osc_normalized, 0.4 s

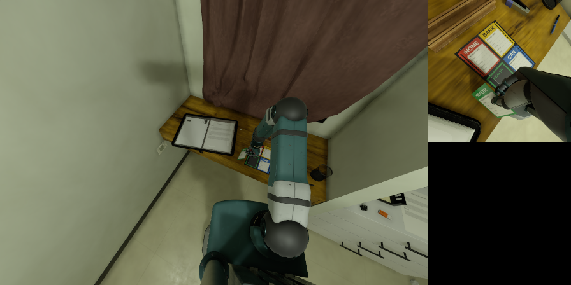R 555 27 866, 19 57 -80, -23 -76 -60, 0, tips 16 42 124, 22 54 125, 5 54 125. Base. Camera 11 184 1734, 56 8 -82, 14 -99 0

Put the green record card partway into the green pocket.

[-0.004, 0.005, -0.022, 0.000, 0.001, 0.020, 1.00, 0.000, 0.000, 0.000, 0.000, 0.000, 0.000, 0.000, 0.000, 0.000, 0.000, 0.000, 0.000]
